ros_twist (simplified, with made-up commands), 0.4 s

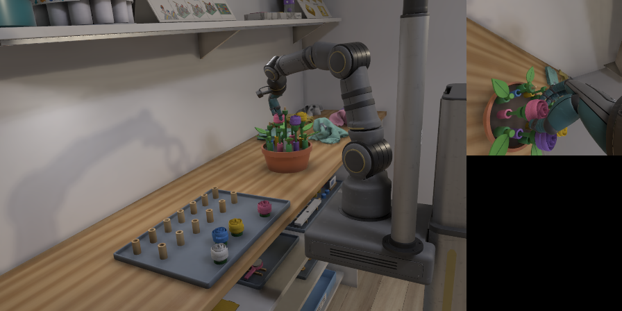R 441 -265 221, -18 -15 -97, 65 -76 -1, 36, tips 13 14 104, 20 63 105, 5 63 105. Base. Camera -167 1029 524, 51 -81 -30, -85 -51 -8

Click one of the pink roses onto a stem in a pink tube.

twist: {linear: {x: -0.001, y: 0.000, z: -0.038}, angular: {x: 0.00, y: 0.00, z: 0.00}}
gripper: {position: 0.022}
thumb: {thumb_x: 0.000, thumb_y: 0.000, thumb_z: 0.000}
index: {index_x: 0.000, index_y: 0.000, index_z: 0.000}
middle: {middle_x: 0.000, middle_y: 0.000, middle_z: 0.000}
cmd_vel: {linear: {x: 0.000, y: 0.000}, angular: {z: 0.000}}
